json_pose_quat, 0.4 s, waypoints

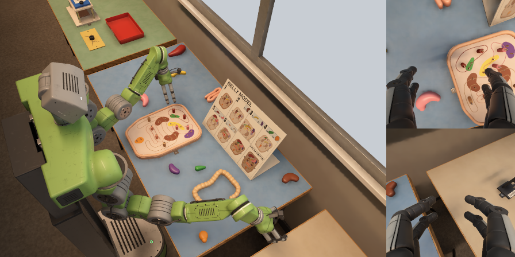R 571 -556 157, 58 -35 -73, -51 -86 0, 55, tips 18 -35 146, 18 35 146, -18 35 146, -18 -36 146. L 540 320 149, 13 -4 -99, -32 -95 -1, 126, tips 18 74 147, 18 -74 147, -18 -74 147, -18 74 147. Base. Camera 87 -745 1316, 30 53 -79, 87 -49 0
{"right": {"position": [0.571, -0.556, 0.157], "rotation": [0.097, 0.898, -0.245, 0.352], "gripper": 0.055, "thumb": [0.018, -0.035, 0.146], "index": [0.018, 0.035, 0.146], "middle": [-0.018, 0.035, 0.146], "ring": [-0.018, -0.036, 0.146]}, "left": {"position": [0.540, 0.320, 0.149], "rotation": [0.008, 0.985, -0.160, 0.069], "gripper": 0.126, "thumb": [0.018, 0.074, 0.147], "index": [0.018, -0.074, 0.147], "middle": [-0.018, -0.074, 0.147], "ring": [-0.018, 0.074, 0.147]}, "base": [0.000, 0.000, 0.000]}

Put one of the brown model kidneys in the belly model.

{"right": {"position": [0.701, -0.480, 0.126], "rotation": [0.059, 0.919, -0.148, 0.361], "thumb": [0.018, -0.036, 0.146], "index": [0.018, 0.036, 0.146], "middle": [-0.018, 0.036, 0.146]}, "left": {"position": [0.541, 0.320, 0.149], "rotation": [0.008, 0.985, -0.160, 0.068]}}
